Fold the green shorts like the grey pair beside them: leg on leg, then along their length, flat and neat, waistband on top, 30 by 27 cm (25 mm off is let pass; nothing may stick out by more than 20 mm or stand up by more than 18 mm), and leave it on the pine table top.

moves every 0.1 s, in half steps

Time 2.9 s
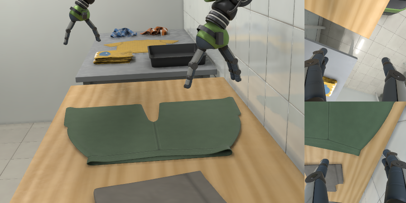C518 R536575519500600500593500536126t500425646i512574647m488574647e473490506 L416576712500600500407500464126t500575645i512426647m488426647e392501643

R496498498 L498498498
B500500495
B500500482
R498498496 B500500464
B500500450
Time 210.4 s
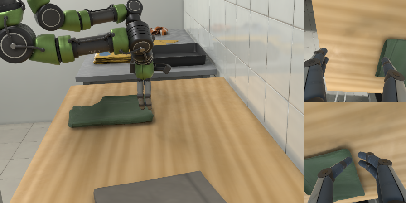C518 R489606565500600500487500401014t500484646i512515647m488515647e401546532 L478600666500600499505499400126t500575646i512426647m488426647e397542650

R505508534500510500500
R505508532502510500500
R505508530502510500500
R503508530500510500500
R504506528500510500500
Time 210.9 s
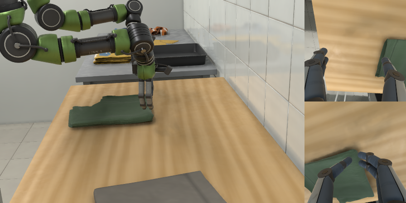C518 R490608571500600500480500402014t500484646i512515647m488515647e403546534 L478600666500600499505499400126t500575646i512426647m488426647e397542650

R502506526500508500500
R502506526500508500500
R502506524
R503506520502506498500
R503504516502506498500
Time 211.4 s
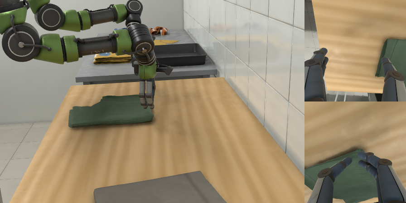C518 R491609576499600500475500403014t500484646i512515647m488515647e404546535 L478600666500600499505499400126t500575646i512426647m488426647e397542650

R502504510
R499502506
hold
hold
hold
R498502498
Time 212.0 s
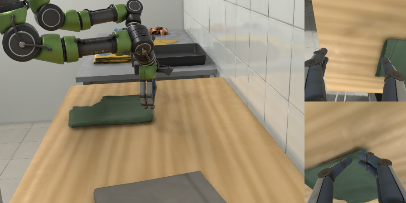C518 R492610578500600500473500404014t500484646i512515647m488515647e404546535 L478600666500600499505499400126t500575646i512426647m488426647e397542650

R498506498
R498512498
R498514498
R500516498
R500518498
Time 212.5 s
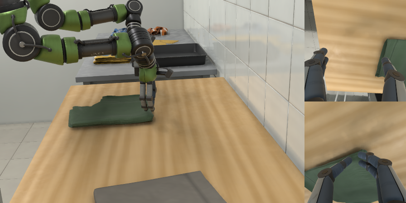C518 R492612578500600500473500404014t500484646i512515647m488515647e405546535 L478600666500600499505499400126t500575646i512426647m488426647e397542650

R500520498
R498520500
R498518500
R498518498
R500514498500500500500
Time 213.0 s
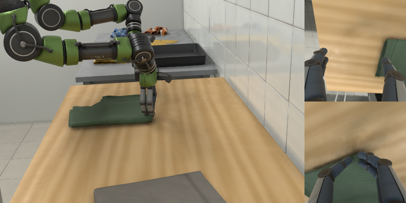C518 R492616578500600500473500404014t500484646i512515647m488515647e405546535 L478600666500600499505499400126t500575646i512426647m488426647e397542650

R500514498
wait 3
Rm500501500
hold
hold
Ri500501500
R498502498m500501500
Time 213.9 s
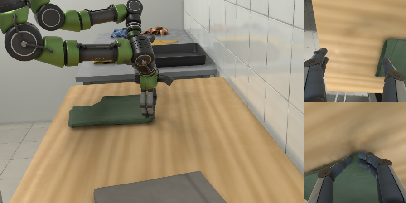C518 R492618578500600500473500404014t500484646i512515647m488515647e406546535 L478600666500600499505499400126t500575646i512426647m488426647e397542650

R498504498
hold
R498504500
R498504500m500501500
R498506500
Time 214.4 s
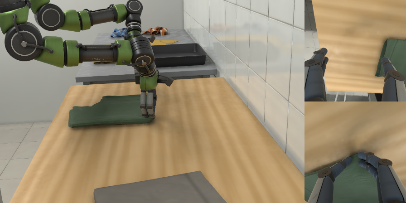C518 R492619578500600500473500404014t500484646i512515646m488515646e406546535 L477600666500600499505499400126t500575646i512426647m488426647e397542650

hold
R498504498
R498504498
R498506498m500501501
hold
Ri500501501
R498506498
Rm500501502
hold
Rt500500499
Ri500502500
R498508500
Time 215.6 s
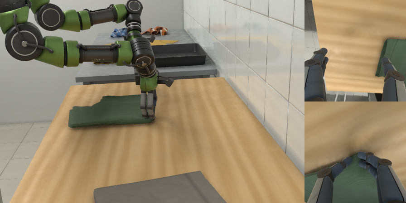C518 R492620578500600500473500404014t500484645i512515646m488514646e406546535 L477600666500600499505499400126t500575646i512426647m488426647e397542651

Rm500502502
Ri500502501
hold
Rt500500501
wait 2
R498498498
R498496498m500502502
R498492498
R496488499i500501500
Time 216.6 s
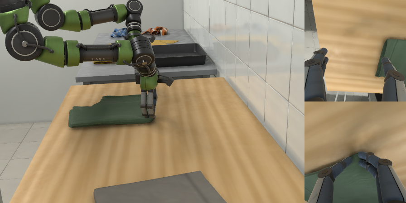C518 R492619578500600500473500404014t500484646i512516647m488515648e406546535 L478600666500600499505499400126t500575646i512426647m488426647e397542651

R496482499
R496476499m500502500
R498474500i500499500
R498474500m500500499
R498474500m500499499
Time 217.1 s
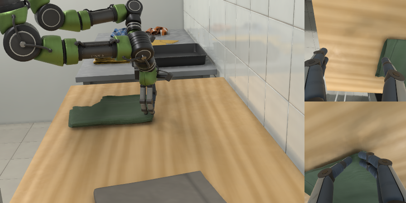C518 R492614578500600500473500404015t500484646i512515647m488516647e405546535 L477600666500600499505499400126t500575646i512426647m488426647e397542650

R498476500
R498478500
R500482500
R498488498
hold
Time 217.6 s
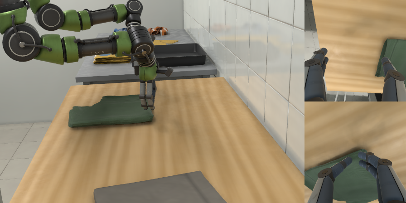C518 R492611578500600500473500404014t500484646i512515647m488515647e404546535 L478600666500600499505499400126t500575646i512426647m488426647e397542650

hold
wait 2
R500494498t500492500i500508500m500507500
R499492494t500484500i500516500m500516500
R499488492t500477500i500523500m500523500
R496486490t500473500i500527500m500527500
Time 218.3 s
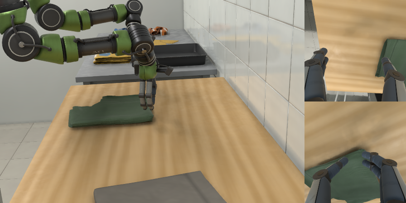C518 R492610577500600500473500404040t500470646i512528647m488528647e404546535 L478600666500600499505499400126t500575646i512426647m488426647e397542650

R496484486t500472499i500528499m500528499
R496484485t500472499i500529499m500528499
R497482480t500473499i500528499m500529499
R497482478t500480500i500518500m500518500
R496482476i500511500m500511500
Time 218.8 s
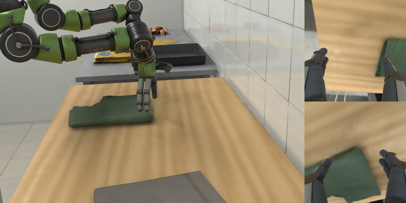C518 R491606574500600500473500404123t500430646i512569647m488569647e403546534 L478600666500600499505499400126t500575646i512426647m488426647e397542650

R494482475i500505500m500505500
R494484473t500499500
R493484469500498500500
R492484465500494500500
R494484460500492500500
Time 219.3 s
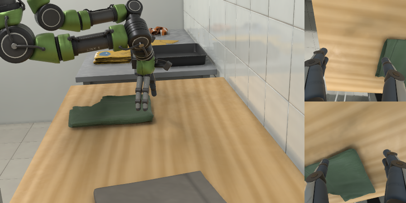C518 R490603568500600500474500403126t500425646i512574647m488574647e401547533 L478600666500600499505499400126t500575646i512426647m488426647e397542650

R491484459498492500500
R491486455498492500500
R490486453500492500500
R490486449500492500500
R490486447500492500500
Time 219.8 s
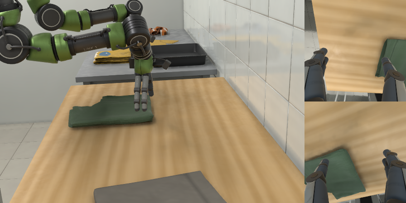C518 R489600559500600500480500402126t500425646i512574647m488574647e399547532 L478600666500600499505499400126t500575646i512426647m488426647e397542650

R487488445500492500500
R487490445500492500500
R487490445498492500500
R488490447498492500500
R488490447
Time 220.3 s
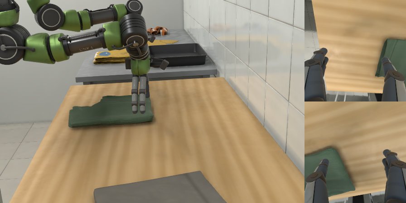C518 R487598548500600500485500401126t500425646i512574647m488574647e397547531 L478600666500600499505499400126t500575646i512426647m488426647e397542650

R488492449500494500500
R490494451500494500500
R491494457
R492496461500496500500
R494496473
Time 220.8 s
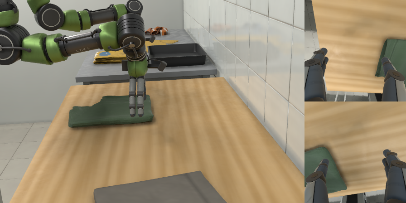C518 R485597539500600500489500401126t500425646i512574647m488574647e397547530 L478600666500600499505499400126t500575646i512426647m488426647e397542650

hold
hold
hold
hold
R499500504t500508500i500492500m500491500
R500502510t500512500i500488500m500488500
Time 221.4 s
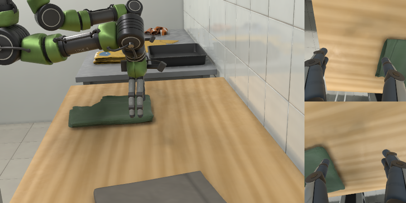C518 R485597537500600500489500401123t500429646i512570647m488569647e397547530 L478600666500600499505499400126t500575646i512426647m488426647e397542650

R501504516
R501506518500498500500t500510499i500490499m500490499
R501506520t500510499i500490499m500490499
R501506522t500511500i500489500m500489500
R502508524t500512500i500488500m500488500
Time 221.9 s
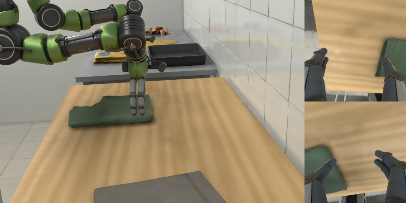C518 R485598541500600500490500400090t500446646i512553647m488553647e397547530 L478600666500600499505499400126t500575646i512426647m488426647e397542650

R502508526t500512500i500487500m500488500
R502508528500498500500t500511500i500488500m500488500
R502508528t500512500i500488500m500488500
R503508530t500512500i500488500m500488500
R503510530t500512500i500488500m500488500
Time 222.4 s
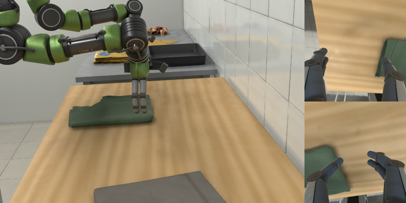C518 R486600547500600500491500400055t500464646i512535647m488536647e398547531 L478600666500600499505499400126t500575646i512426647m488426647e397542650

R503510532t500512500i500488500m500488500
R503510532500498500500t500512500i500488500m500488500
R503510532t500513500i500488500m500488500
R503510532t500511500i500488500m500488500
R503510534t500505498i500496499m500496499
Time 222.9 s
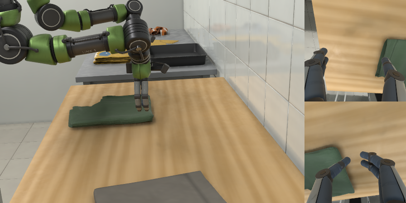C518 R487603554500600499492499400020t500481646i512518647m488519647e399547531 L478600666500600499505499400126t500575646i512426647m488426647e397542650

R503510534500498500500t500503500i500497500m500497500
R503510534t500504499i500497499m500497499
R503510534t500510497i500493498m500493498
R503510534t500501500i500499500m500499500
R503510532500498498500t500505498i500496499m500496499
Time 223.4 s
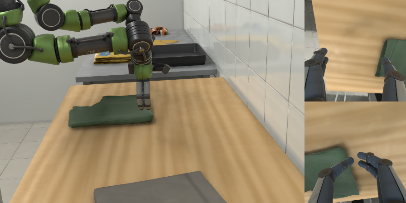C518 R488605561500600499493499400010t500487644i512514645m488514646e401547532 L478600666500600499505499400126t500575646i512426647m488426647e397542650

R503510532t500496502i500501501m500501501
R503510530t500501500i500499500m500499500
R503508530t500496502i500502501m500501501
R503508530502498500500
R502508528
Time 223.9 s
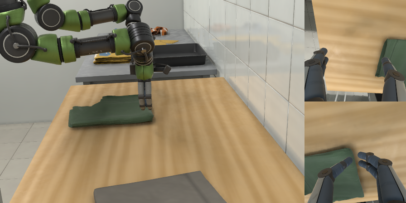C518 R489607567500600499494499400013t500485645i512515646m488515646e403546533 L478600666500600499505499400126t500575646i512426647m488426647e397542650

R502508528
R504508526
R502508524500498500500
R501506522
R501506520
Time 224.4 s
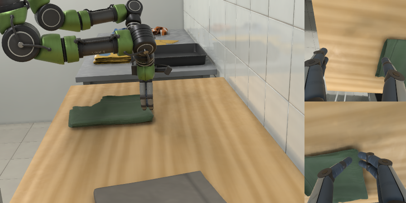C518 R490609572500600499495499400014t500484646i512515646m488515646e405546534 L478600666500600499505499400126t500575646i512426647m488426647e397542650

R503504520
R501504516
R502502512
hold
hold
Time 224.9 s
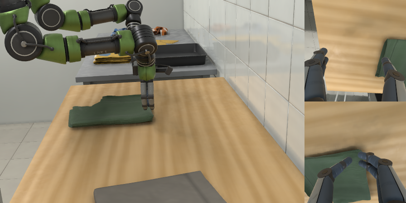C518 R491610575500600499495499400014t500484646i512515646m488515646e406546535 L478600666500600499505499400126t500575646i512426647m488426647e397542650

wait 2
R498502498
R498506498
R498510498
R498512498
R498514500
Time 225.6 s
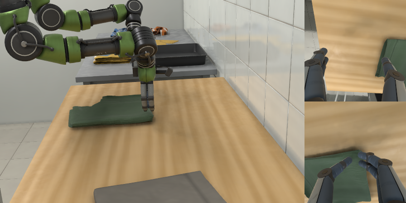C518 R490611575500600499495499400014t500484646i512515646m488515646e406546535 L478600666500600499505499400126t500575646i512426647m488426647e397542650

R498516500
R498518500
R496518499
R498518498
R498518498
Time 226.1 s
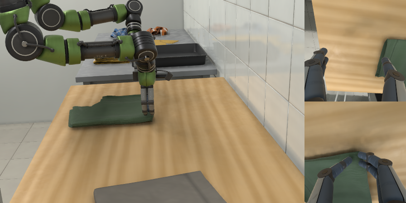C518 R490615575500600499495499400014t500484646i512515646m488515646e407546535 L478600666500600499505499400126t500575646i512426647m488426647e397542650

R498516498
R498516500
R498514500
R498512500
hold
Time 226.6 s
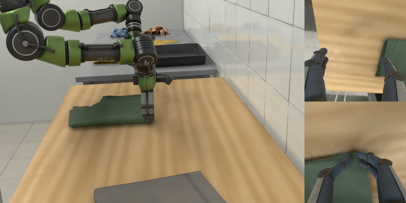C518 R490618575500600499495499400014t500484646i512515646m488515646e407546535 L478600666500600499505499400126t500575646i512426647m488426647e397542650

hold
R498502498502500500500
hold
hold
Ri500500501m500501501
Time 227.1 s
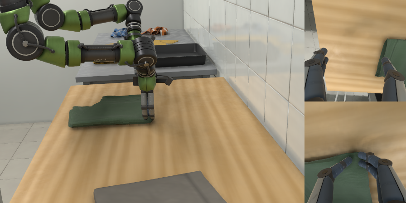C518 R490619575500600500495500400013t500484646i512515647m488515647e407546535 L477600666500600499505499400126t500575646i512426647m488426647e397542650

hold
R498504500
R498506500
Ri500501500
R498506498
hold
R498508498i500502500
hold
Rm500502501
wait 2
R496508499500500500500t500499500
Ri500502501
Rm500503501
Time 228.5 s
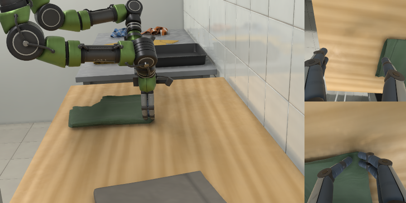C518 R490619575500600500495500400014t500484645i512515646m488515646e408546535 L477600666500600499505499400126t500575646i512426647m488426647e397542651

hold
hold
hold
hold
Rm500503502
hold
hold
R498508498i500502501
Rm500503502
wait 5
R498498498
R498496498t500498501m500503503
R498492498
R498488498i500501501m500503502
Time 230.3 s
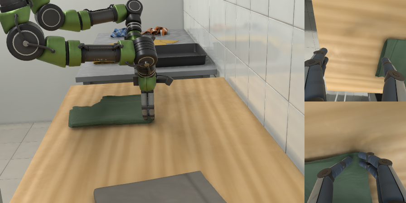C518 R490618575500600500495500400015t500483646i512516647m488515648e408546535 L478600666500600499505499400126t500575646i512426647m488426647e397542651

R498482498
R498478498t500501500
R498474498i500499500m500502500
R498474498i500499499m500499498
R498474498m500498498
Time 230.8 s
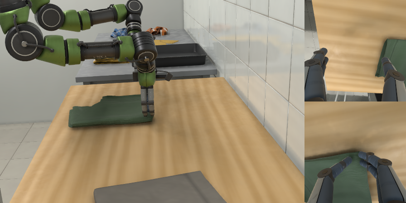C518 R490614575500600500495500400016t500484646i512516647m488517648e406546535 L478600666500600499505499400126t500575646i512426647m488426647e397542650

R498476498i500499499
R500478498
R500482498m500499500
hold
hold
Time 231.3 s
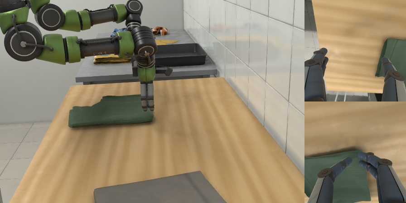C518 R490610575500600500495500400014t500484646i512515647m488515647e406546535 L478600666500600499505499400126t500575646i512426647m488426647e397542650

hold
R498498500
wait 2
R500494498t500492500i500508500m500508500
R499492494t500484500i500516500m500516500
R499488492t500477500i500524500m500524500
